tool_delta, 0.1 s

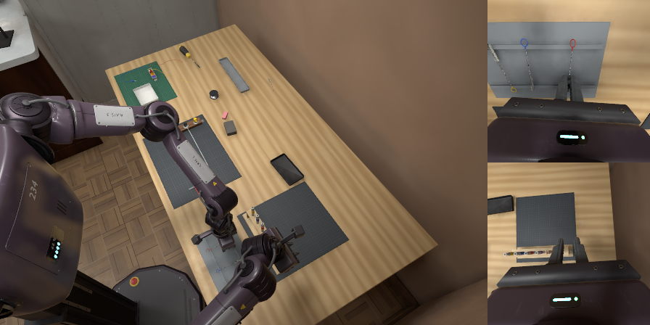R 98 896 293, 46 84 28, 50 2 -87, 20. L -114 1083 382, 0 100 0, -39 0 92, 5. Base. Camera 1905, -4 83 55, 100 5 0

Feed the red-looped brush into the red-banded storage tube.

R495493493506502508500 L498501479502503494501 B500500500
